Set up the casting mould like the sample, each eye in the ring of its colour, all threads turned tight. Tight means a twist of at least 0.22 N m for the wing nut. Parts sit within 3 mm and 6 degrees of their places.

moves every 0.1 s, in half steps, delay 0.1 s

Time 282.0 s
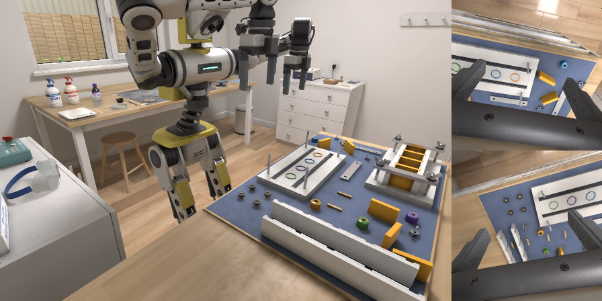C525 R519538425500600500568500573110e451492401 L562556490500600500568500573110e578513560

hold
B503500506
B511500520
B521501539
R506502500 L504502500 B528501553
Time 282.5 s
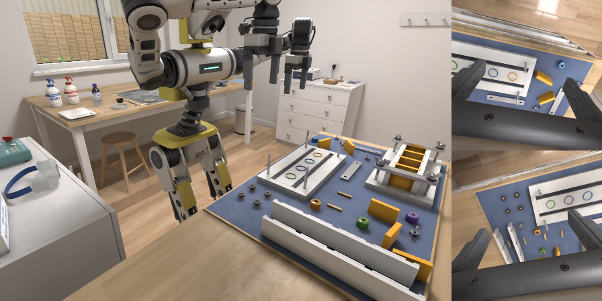C525 R523538425500600500566500575110e455492399 L564555492500600500565500576110e578513561

B531502558
B529501554
B523501541
B512500523
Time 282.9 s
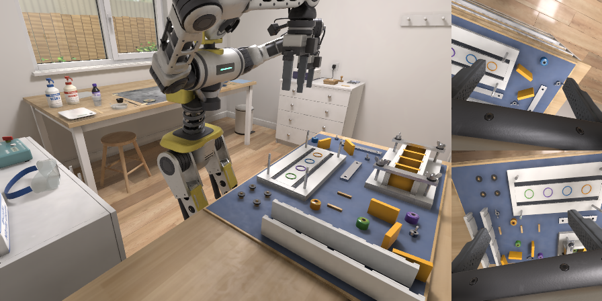C525 R547539428500600500553500585110e482492392 L576556501500600500552500585110e578513571

B503500510
R494498500 L496498500 B499500511
B499500523
B499500537
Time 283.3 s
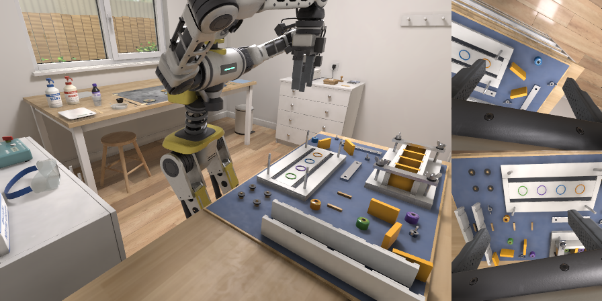C525 R551538431500600500549500587110e491492391 L576555505500600500549500587110e577513575

R504500502 L502502502 B500500549
B500500558
L500500502 B500500566
B500500573
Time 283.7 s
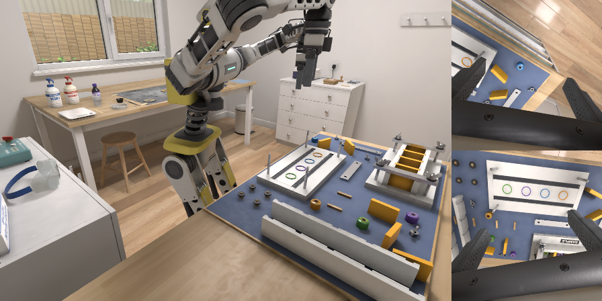C525 R560538443500600500535500594110e505492394 L574556520500600500535500594110e565513588

B501500577
B501500579
L500500500 B500500578
B500500576
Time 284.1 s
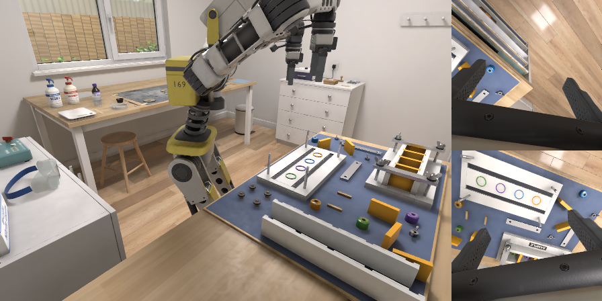C525 R571538463500600500513500599110e527492403 L567556542500600500513500599110e543513606

B500500572
B500500566
B500500558
B500500548
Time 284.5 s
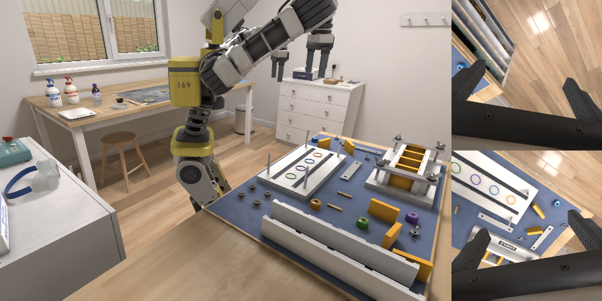C525 R576538484500600500492500600110e547492416 L556556560500600500492500600110e519513618

B500500537
B500500525
R500500498 L502500498 B500500512
hold
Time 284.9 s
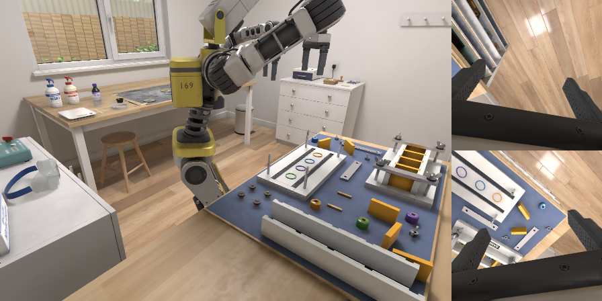C525 R577538494500600500482500598110e556492425 L550556568500600500482500598110e505513622

hold
R500500498
L500500500
hold
hold
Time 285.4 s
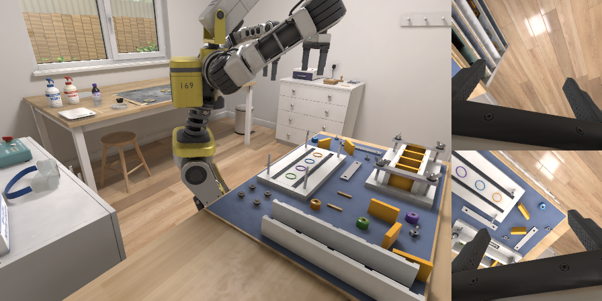C525 R577538493500600500482500598110e556492425 L550556567500600500482500598110e504513622

R500502500 L500502500
R500514500e500514500 L500514500e500514500
R500530500e500530500 L500530500e500530500
R500544500e500542500 L500544500e500542500
R500546500e500544500 L500546500e500544500
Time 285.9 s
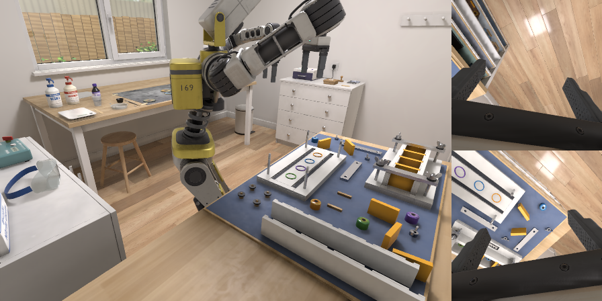C525 R577543493500600500482500598110e556497425 L550560567500600500482500598110e504518622

R500542500e500544500 L500542500e500544500
R500528500e500532500 L500528500e500532500
Re500514502
hold
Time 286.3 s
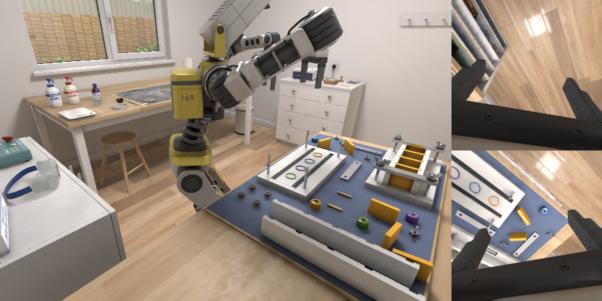C525 R577550493500600500482500598110e556504425 L550568567500600500482500598110e504524622

hold
hold
R496510484500504500460 L498502512500516500500
R493518464500510500460 L493502526500534500500
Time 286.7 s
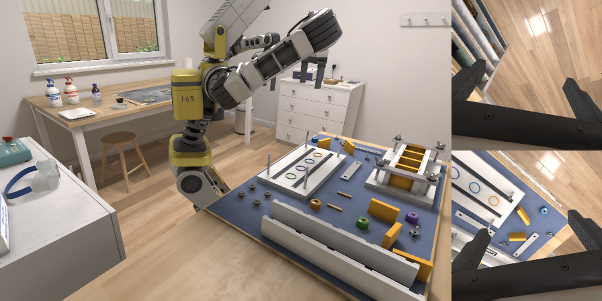C525 R577550493500600500482500598110e556504425 L550567567500600500482500598110e504525622

R489526438500516500460 L489504542500554500500
R486534420500522500463 L487504554500570500500
R482540408500524500500e464528413 L485506560500580500500
R482542404500526500500e456534413 L485504562500584500500
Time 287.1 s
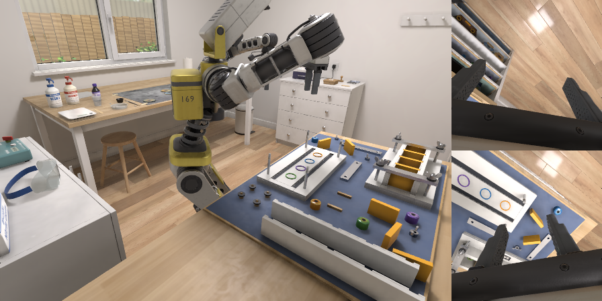C525 R575556482500600500493500600041e553508413 L548568575500600500518500598110e498529625

R482540402500526500500e452542415 L485506564502584500500
R482542402500526502500e450550419 L485504564502584500500
R482542402498524502500e445552425 L485504562500584500500
R482542404498526500500 L485504558500580500500
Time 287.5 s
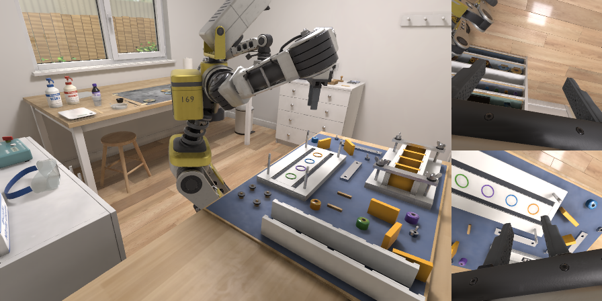C525 R571564461500600501512499599040e543516394 L544569589500600500571500570110e488535628

R482542404498526500500 L489504546500564500500
R482542402500526500500 L493504532502544500500
R482542402500524500500 L496502516502524500500
R482542404498526502500 L498500506
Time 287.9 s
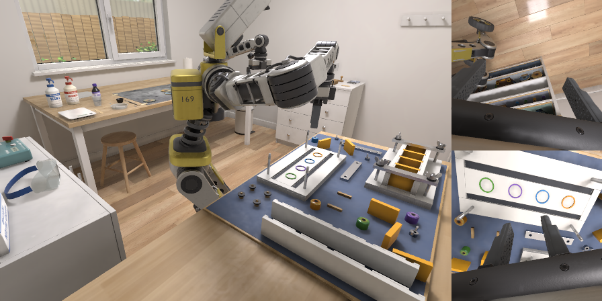C525 R567574437501600501533499594040e525535377 L542570599500600500596500528110e481539630

R482542404498526502500
R484542404498526500500
R484548406500524500500
R484554408500524500500
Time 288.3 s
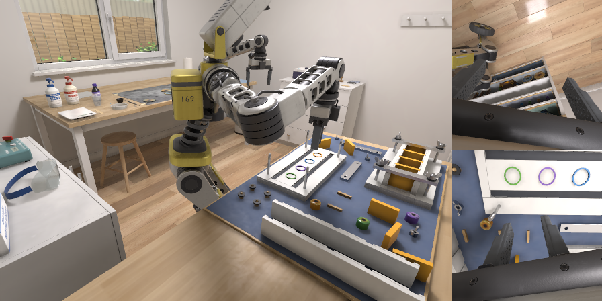C525 R564582420500600500548500588040e513548373 L542570599500600500596500527110e481539630

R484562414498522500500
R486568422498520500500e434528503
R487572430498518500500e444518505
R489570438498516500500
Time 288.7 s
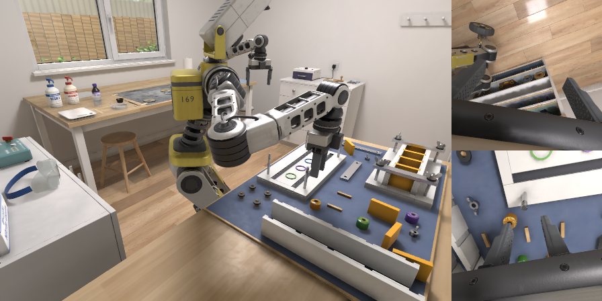C525 R561595401500600501562500579040e497558372 L542570599500600500596500527110e481539630

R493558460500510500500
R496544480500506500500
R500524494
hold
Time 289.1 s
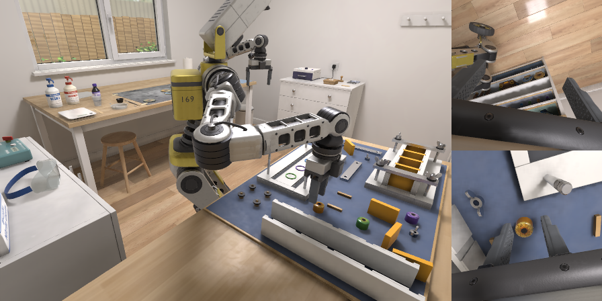C525 R559608392500600501568500573040e490560373 L542570599500600500596500527110e481539630

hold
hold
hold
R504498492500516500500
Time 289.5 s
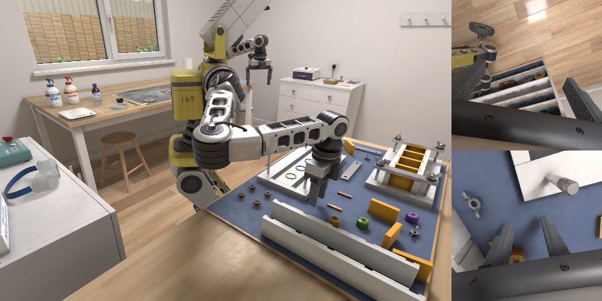C525 R559609392500600500568500573040e490560373 L542570599500600500596500527110e481539630

R508496480500536500500e502506500
R511494466500558500500e502504500
R515492456500574500500e506504500
R517490452498582500500e508498498
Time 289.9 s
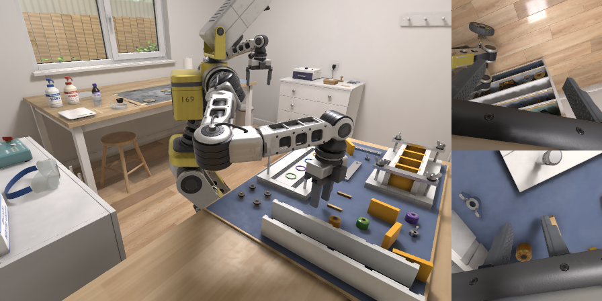C525 R561608388500600500584500554040e491560373 L542570599500600500596500527110e481539630

R517490452498584500500e512498498
R515492456500578500500e512496498
R513494462500566500500e510496498
R508506476498542500500e506502500
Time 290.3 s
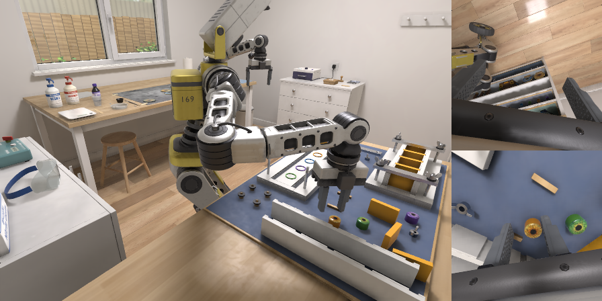C525 R564606378500600500600500498040e493560373 L542570599500600500596500527110e481539630

R504518488498520500500e500502500
R502516496500508498500
R500506498500502500500
R500500500
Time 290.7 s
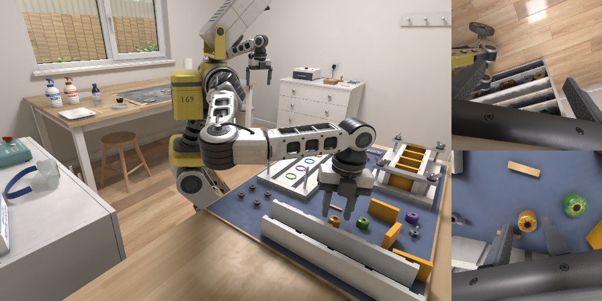C525 R566609375500600500597500477040e494560373 L542570599500600500596500527110e481539630

hold
R500502500
R500510500
R500518498
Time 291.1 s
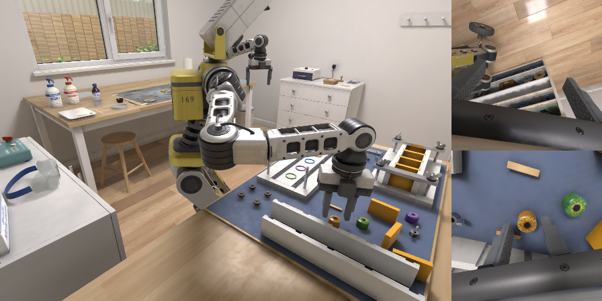C525 R566609375500600500597500477040e494560373 L542570599500600500596500527110e481539630

R500522498
R500520498
R498512500
hold
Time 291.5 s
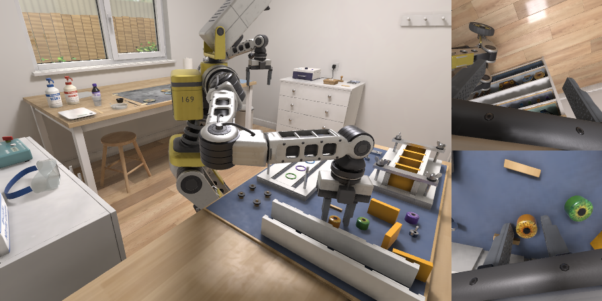C525 R566613374500600500597500477040e494559373 L542570599500600500596500527110e481539630

hold
R500500500500500500460
hold
hold
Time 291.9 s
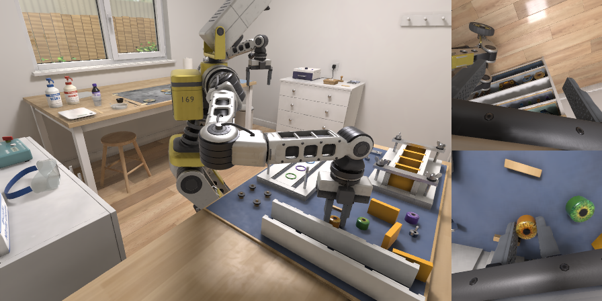C525 R566613374500600500597500477026e494559373 L542570599500600500596500527110e481539630

hold
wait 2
R502482504
R504464514
R511462542
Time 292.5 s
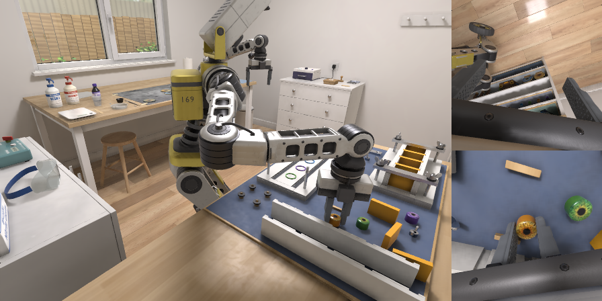C525 R566610376500600500597500477026e494559373 L542570599500600500596500527110e481539630

R517472570e526496499
R520480592
R524486604
R524492610
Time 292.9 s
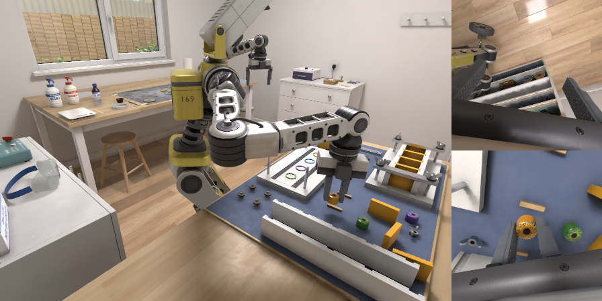C525 R570605394500600499597500477026e501556372 L542570599500600500596500527110e481539630

R526494611
R524494610
R524496610
R524498610
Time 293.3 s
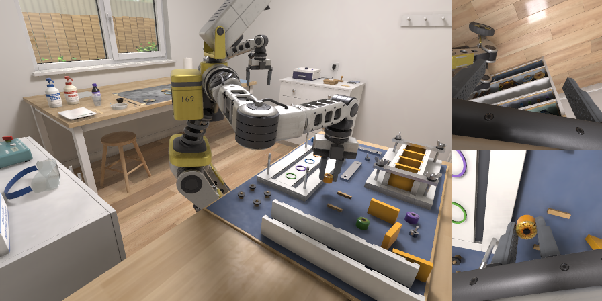C525 R574604414500600499597500477026e513548373 L542570599500600500596500527110e481539630

R526498611
R526496611
R526498611
R526498611
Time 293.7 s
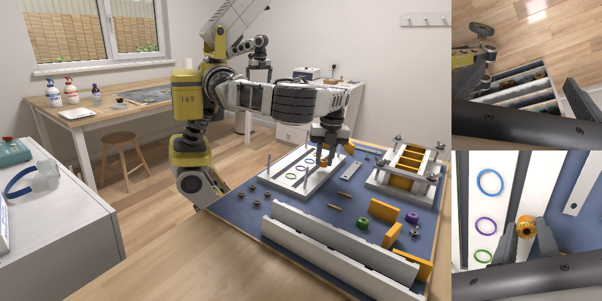C525 R579603441499600499597500477026e538536384 L542570599500600500596500527110e481539630

R526498609e587466572
R522498598e573470571
R518500582
R513510552
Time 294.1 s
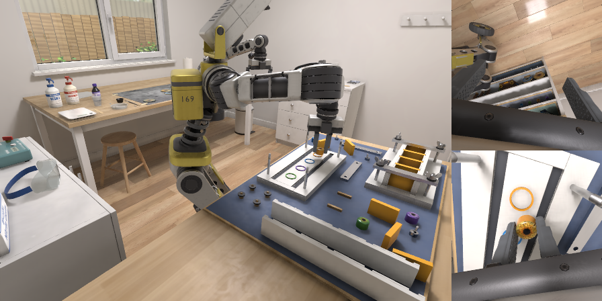C525 R584603461500600499597500477026e554531399 L542570599500600500596500527110e481539630

R506518524
R502516506
hold
hold
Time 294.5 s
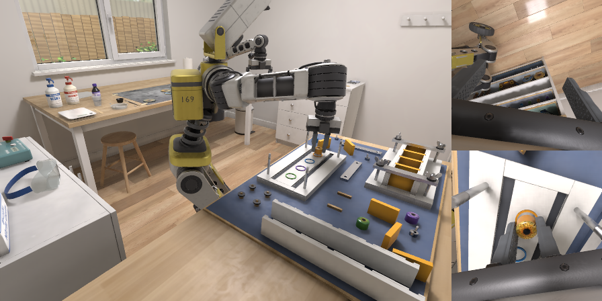C525 R585606465500600500597500477026e556531402 L542570599500600500596500527110e481539630

hold
R500502500
R500506500
R500512500
R500512500
R500508500
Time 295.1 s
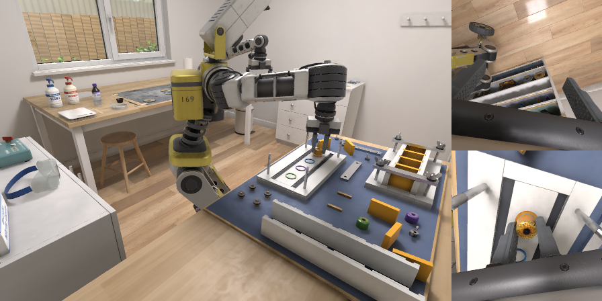C525 R585607465500600500597500477026e557532402 L542570599500600500596500527110e481539630

hold
hold
R500500500500500500511
hold
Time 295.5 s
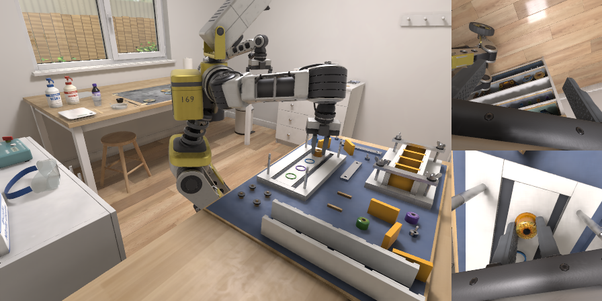C525 R585608465500600500597500477026e557532402 L542570599500600500596500527110e481539630

hold
hold
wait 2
R500480502
R502456508
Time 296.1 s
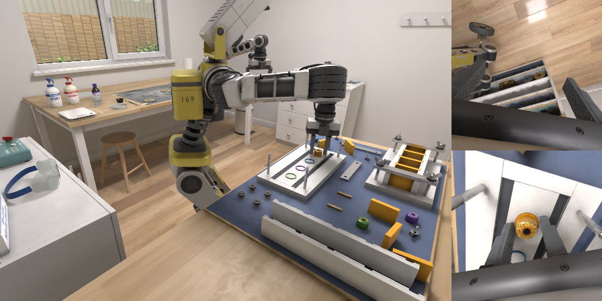C525 R585608465500600500597500477037e557532402 L542570599500600500596500527110e481539630

R508430522
R513416542500500500503
R517422560e521456550
R521444574
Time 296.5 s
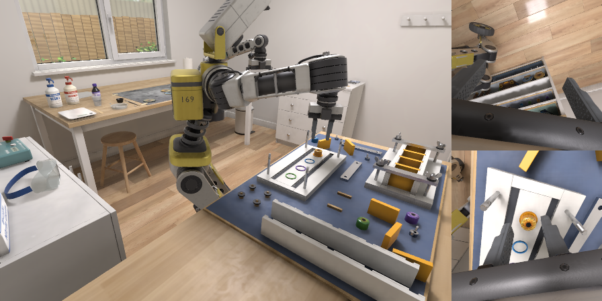C525 R586593471500600500597500477040e557527405 L542570599500600500596500527110e481539629

R524484588
R528522597
R528548595
R526562589
